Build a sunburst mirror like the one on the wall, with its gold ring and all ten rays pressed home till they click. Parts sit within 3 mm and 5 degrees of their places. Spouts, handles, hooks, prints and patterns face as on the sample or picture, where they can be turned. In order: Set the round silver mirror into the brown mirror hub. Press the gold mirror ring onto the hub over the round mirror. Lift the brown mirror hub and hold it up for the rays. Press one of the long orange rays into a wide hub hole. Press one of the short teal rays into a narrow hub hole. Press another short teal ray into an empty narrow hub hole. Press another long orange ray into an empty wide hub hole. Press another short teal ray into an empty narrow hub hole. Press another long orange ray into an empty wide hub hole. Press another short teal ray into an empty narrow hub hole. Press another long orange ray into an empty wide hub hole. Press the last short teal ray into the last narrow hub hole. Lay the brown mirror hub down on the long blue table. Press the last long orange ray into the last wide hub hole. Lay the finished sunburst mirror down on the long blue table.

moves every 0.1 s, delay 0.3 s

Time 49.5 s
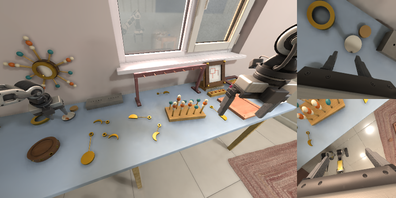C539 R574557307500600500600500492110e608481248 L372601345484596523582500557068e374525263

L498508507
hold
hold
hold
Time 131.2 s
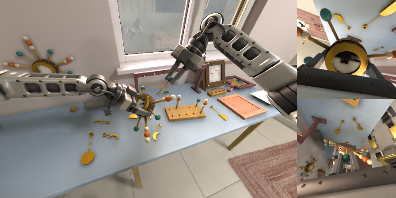C539 R518545342444582486561529426020e585529295 L495572334573564523469501595104e392521290

R492509498
R492511497
R492511497
R495506498
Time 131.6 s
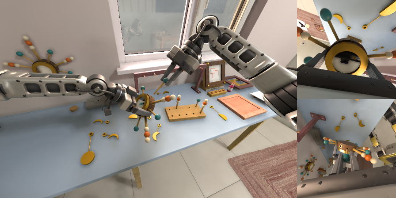C539 R513547341443581486560529426020e584531295 L495572334573564523469501595104e392521290

R498502499
hold
hold
R497504499
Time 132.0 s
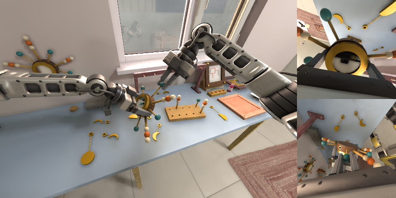C539 R510551340443581486560529426020e583533295 L495573334573564523469501595104e392521290

R494508498 L500498500
R492510497 L503495500500500499500
R492509497 L505492501
R492509497 L508489502501500498500
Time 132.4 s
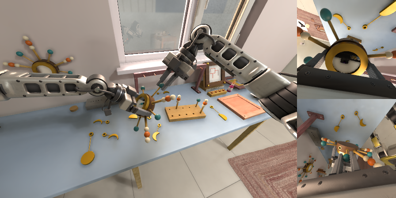C539 R509552340443581486560529426020e583534295 L495572334573564523469501595104e392521290

R490511496 L510485503502501497500
R489512496 L511484503
hold
hold
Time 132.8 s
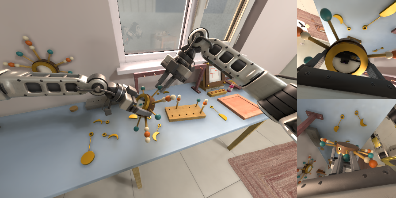C539 R508554339443581486560529425020e583535295 L496573334572565523469502595104e393521290

R495503497 L506491501502500497500
R501496499 L501497499502500498500
R502496500 L499499499
L498501499
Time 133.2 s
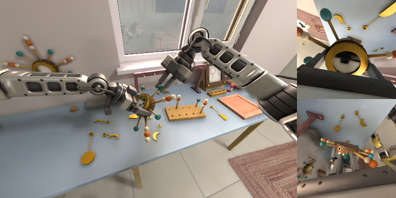C539 R509553340443581486560529425020e583535295 L496573335572565522469502595104e393521291

hold
hold
R502497500500500501516
hold
hold
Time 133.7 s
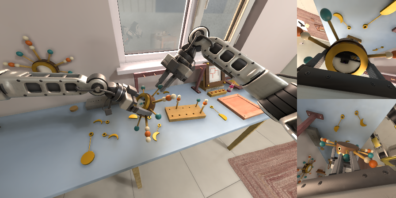C539 R509553339443581486560529426020e583534295 L496572335573564523469501595104e393521290

R500499500
R501498501
R509489503
R520481506500500499500
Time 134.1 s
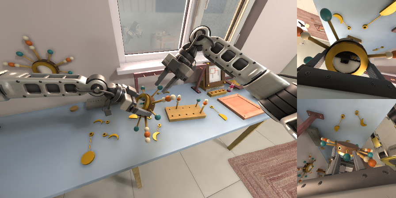C539 R509552339442580486560530426036e583534295 L495572334573564524469501595104e392521290

R534488509502500494500
R543502512503500490500 L500499500501501500500
R548515513504500487500 L500499500506506502500
R548522512505500486500 L500499500513512504500e500498500
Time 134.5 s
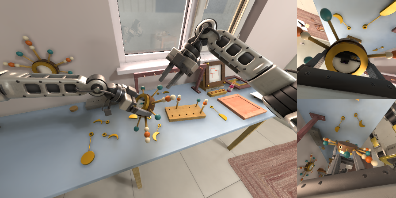C539 R515547341444581486560529426036e584532295 L495572334573564523469501595104e392521290

R547525511505500485500 L500499500521519506500
R548525512505500485500 L500499500527523508500
R548525513505501485500 L499499500524520507500
R547525512505501485500 L500499499517515505500
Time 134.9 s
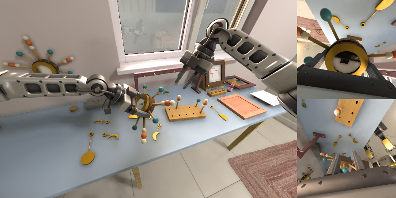C539 R535554347460591492565522428036e589529292 L496573334573564523481487597104e392522290

R547524512505500485500 L500499499509508503500
R547524512505500485500 L500499500503503501500
R547524512505500485500
R546525511505500486500
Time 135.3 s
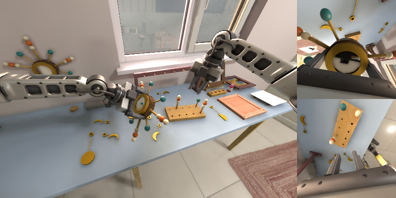C539 R556565352481598499569512428036e594529289 L496573334573564523510457590104e392523290

R536528509504500489500
R523531506502501493500
R511529503501501496500
R503523501
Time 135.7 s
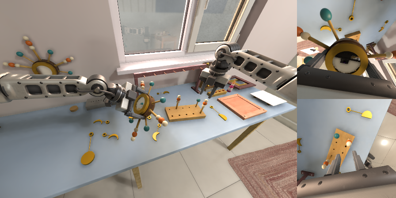C539 R575576358502600506570503429036e598531287 L496573334573564523511456589104e392523290

R500512500
hold
R499500500
hold
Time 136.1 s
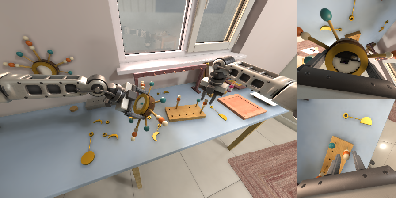C539 R580587359507599507570500428036e598535286 L496573334573564523511456589104e392523290

hold
hold
R500499500500500500464
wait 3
R500494499
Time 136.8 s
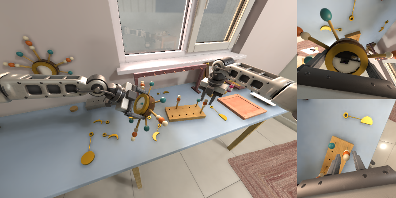C539 R580587359507599507570500428033e598536286 L496573334573564523511456589104e392523290

R500483499
R498470500500500501500
R494460499499500502500
R484457496498500505500
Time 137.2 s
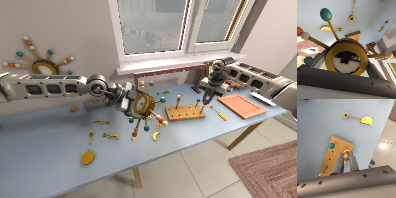C539 R580587359507599507570500428016e598535286 L496573334573564523511456589104e392523290

R471460493496500511500
R462465491495499515500
R458468490495499516500
R457469489494500516500
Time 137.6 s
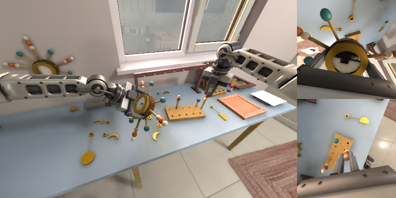C539 R576571358503600506570502428016e598529287 L496573334573564523511456589104e392523290

R456470489494500516500
R456471489494500517500
R455471489494500517500e489493506
R455472489494500516500e489494505
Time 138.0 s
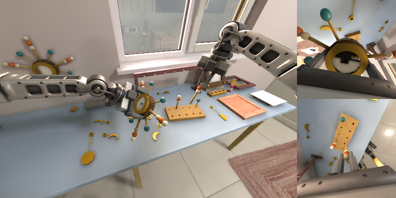C539 R559557354481598498569512428016e593525290 L496573334573564523511456589104e392523290

R454473489495500516500
R459477490496500514500
R468484491497499509500
R480491494
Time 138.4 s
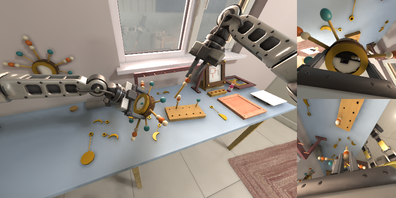C539 R540544349458590490564522427016e588522293 L496573334573564523511456589104e392523290

R491496497
hold
hold
hold
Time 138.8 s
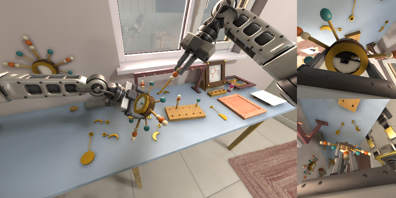C539 R526537345446583485562527426016e584522295 L496572334573564523511456589104e392523290

hold
R500501500
hold
hold
R501500500
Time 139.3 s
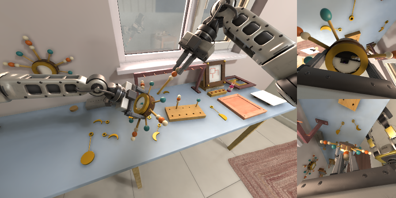C539 R525536345446583485562527426016e584522295 L496572334573564523511456589104e392523290

hold
hold
R494499497500501502500
R488499495500501503500
R488501495
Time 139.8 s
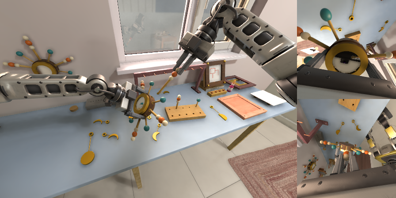C539 R526537345446583486562527426016e584522295 L496572334573564523511456589104e392523290

R490504496
R492507497
R493509497
R492511497
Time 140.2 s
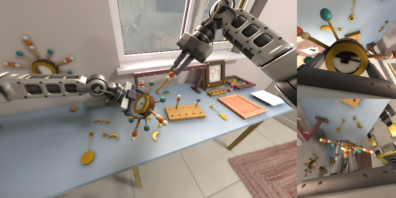C539 R522537344444581486560529426016e585523295 L496572334573564523511456589104e392523290

R492511497
R495507498
hold
hold
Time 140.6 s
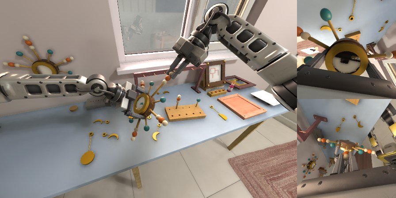C539 R518540343444581486560529426016e585526295 L496572334573564523511456589104e392523290

hold
R497503499
R493507498 L500498500
R491510497 L502495500
R492510497 L505492501501500499500
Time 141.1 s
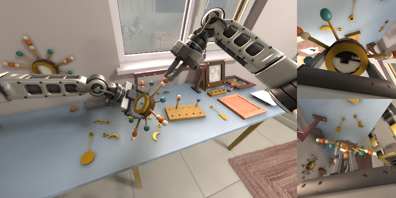C539 R517542342443581486560529426016e585527295 L496572334573564523511456589104e392523290

R492510497 L508488502
R490512496 L511484503502501496500
R489512496 L511483503
hold
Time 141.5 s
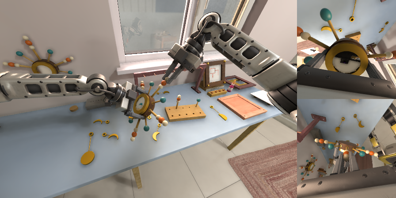C539 R515545341444582486560529426016e585528295 L495573334572565523511457590104e392523290

hold
R496504497 L505490502503501498500
R502497499 L500496500
R502496500 L498499500501500499500
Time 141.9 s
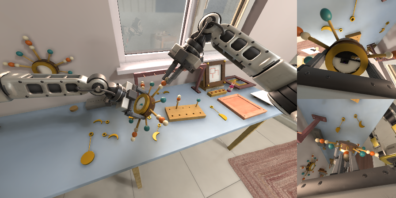C539 R515545342443581487559529425016e585529295 L496573334572565522511458590104e393523290

hold
hold
hold
R503498500500500500520
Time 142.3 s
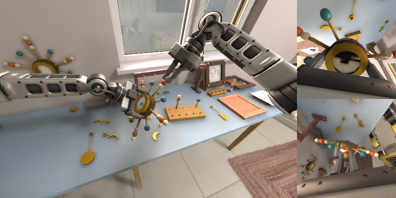C539 R515544342443581486560529426016e585528295 L496572334573564523511456589104e392523290

hold
hold
hold
R505493501
R516482505
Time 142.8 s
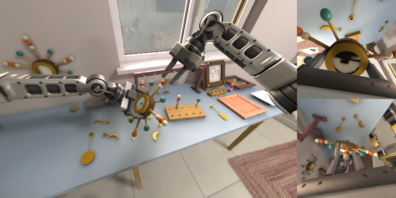C539 R516544342443581487560530425036e585528294 L495572334573564523511456589104e392523290

R528486511501500496500
R537506517502500491500
R541525520504500488500 L500499500504503501500
R542534521505500487500 L500499500510509503500e502497501
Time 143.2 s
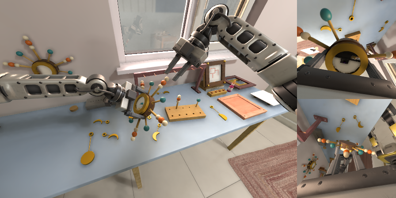C539 R521539343444581487560529426036e585526294 L495572334573564523511456589104e392523290

R541537520505500486500 L500498499517515505500
R540538520505500485500 L500498500525521507500
R539539521505500485500 L499499500529526509500
R539538521505500486500 L500499500530527509500
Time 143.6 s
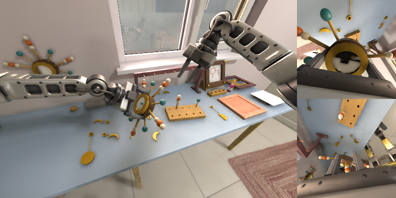C539 R538550352459591491565523427036e586524294 L495573334573564523520448583104e392523290

R539538520505500486500 L500499500530527509500
R540537521505500486500 L500499499531527509500
R539537521505500486500 L499499500531527509500e499500499
R539537521505500486500 L500499500531527509500
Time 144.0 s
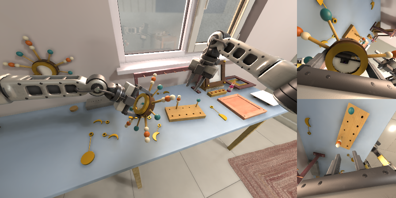C539 R555567361479598498569514429036e586527294 L496573334573564523552425541104e392524290

R535538518505500487500 L500498500531526509500
R527539514504500490500 L500499499530526510500
R516537509502500493500 L500499499527524509500
R506530505 L500499500521519506500
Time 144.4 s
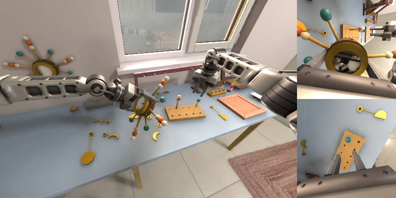C539 R572583370499600505571504429036e583530295 L496572334573564523568429481104e392525290

R501520501 L499499500513512504500
R500509500 L499498500506505502500
hold
hold
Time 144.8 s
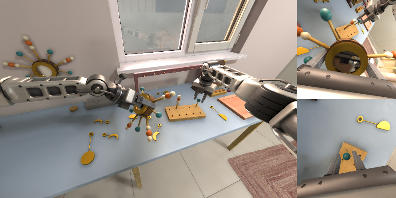C539 R578597373508599507571500429036e577536297 L495573334573564523562452438104e392527290

R499499500
R499499500501500500464
hold
hold
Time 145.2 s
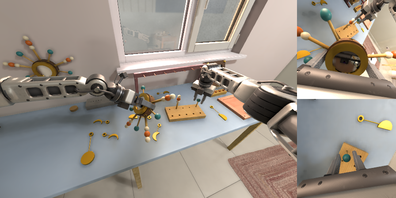C539 R578598373508599507571500429036e576537297 L495572334573564523561454435104e391527290

hold
R501494499
R501484499
R498471499499500501500
R494460497499500502500
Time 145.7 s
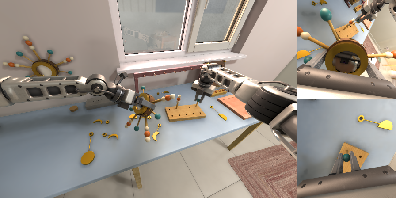C539 R578598373508599508571500429020e577537297 L495572334573564523561454435104e391527290

R484457492498500505500
R473463485497500509500
R463469481496500512500
R461471479495500513500
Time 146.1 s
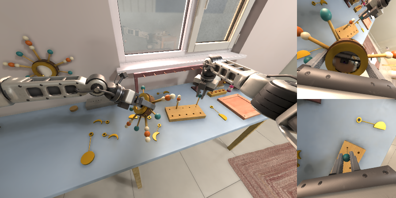C539 R577587373506600508571501429020e580532297 L495572334573564523561454435104e391527289

R460471479494500513500
R459471479495499514500
R458472478495499514500
R459473478495500514500
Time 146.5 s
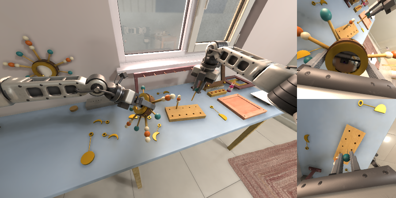C539 R563572365491600502570508429020e585527294 L495572334573564523561454435104e391527290

R458473479495500513500
R458473478495500513500
R458473478495500514500
R458474479495500514500
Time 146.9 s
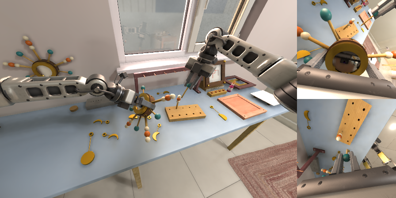C539 R545560356471596495568517429020e587526294 L495572334573564523561454435104e391527290

R462478482496499511500
R469484486498499506500
R480491491499500503500
R491496496
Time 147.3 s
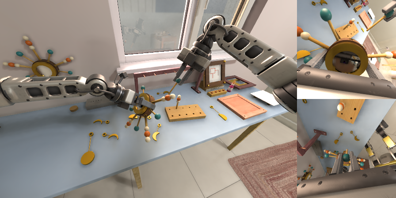C539 R527549347453588488564525427020e586527294 L495572334573564523561454435104e391527290

hold
hold
R496500499500501503500
R492500497500501505500
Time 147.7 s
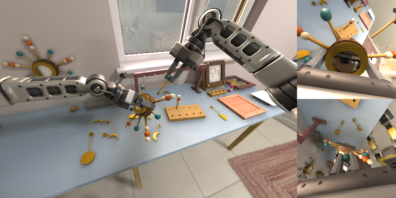C539 R518544342448584486563527427020e584526295 L495572334573564523561454435104e391527290

R491503497500501504500
R492505497
R493507498
R494508498
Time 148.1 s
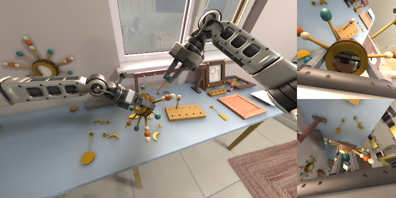C539 R516544342445582487561529426020e584528295 L495572334573564523561454435104e391527290

R496505498
hold
hold
hold
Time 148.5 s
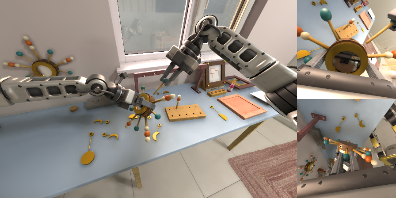C539 R513547341444582487560530426020e584530295 L495572334573564523561454435104e391527290

hold
hold
hold
R500499500
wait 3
R498502499
R497504499
R495507498
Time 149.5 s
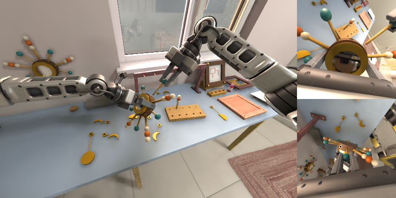C539 R512547341444582487560530426020e584530295 L495572334573564523561454435104e391527290

R494507497
R496505498
hold
L500499500
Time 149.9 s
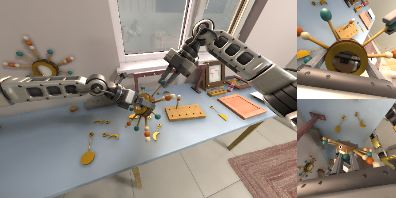C539 R511549340444582487560530426020e584531295 L495572334573564523561454435104e391527290

hold
R499501500
R497504499
R494507498
R493509497 L503496500501500499500
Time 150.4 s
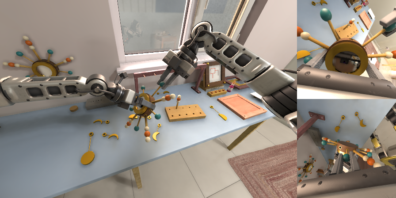C539 R510550340444582487560530426020e584532295 L495572334573564523561454435104e391527290

R492510497 L505492501
R492510497 L508488502501501498500
R490512496 L510484503
L511484502
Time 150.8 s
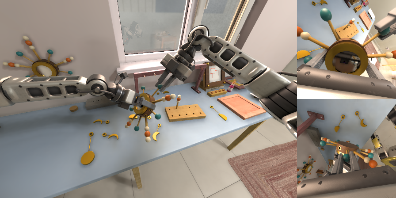C539 R508553339444582487560530426020e583533295 L496573334573565523561454436104e392527290

R489512495
hold
R489512495
R490510495 L510485502
